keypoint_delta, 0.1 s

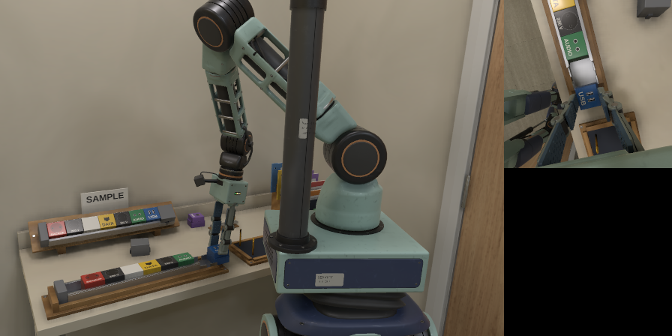R -71 461 1036, -14 99 -8, -54 -1 84, 41. Base. Camera 1349, 1 23 97, 100 -4 0

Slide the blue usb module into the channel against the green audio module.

R487504492496500509507500492 B500500500
